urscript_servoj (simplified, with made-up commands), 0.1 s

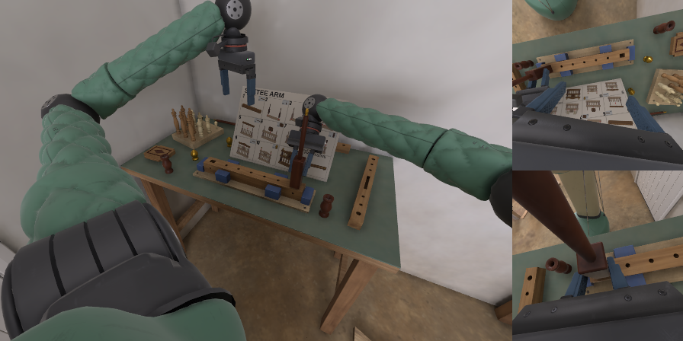R joints 90 -16 -94 66 128 -108 63, 572 378 114, -62 -26 -74, -39 92 0, 35. L joints -3 87 32 120 102 -116 32, 508 589 315, 0 0 -100, 0 100 0, 110. Torso joints 520. Base. Camera 118 73 532, 53 58 -62, 74 -67 0
right: servoj([1.5669, -0.2713, -1.6336, 1.1506, 2.2284, -1.8770, 1.1015])
right: rq_move(174)
left: servoj([-0.0553, 1.5264, 0.5585, 2.0866, 1.7846, -2.0254, 0.5503])
left: rq_move(0)
set_torso([0.520])
set_base([0.000, 0.000, 0.0000])

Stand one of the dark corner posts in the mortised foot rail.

right: servoj([1.5664, -0.2703, -1.6339, 1.1525, 2.2283, -1.8761, 1.1020])
right: rq_move(139)
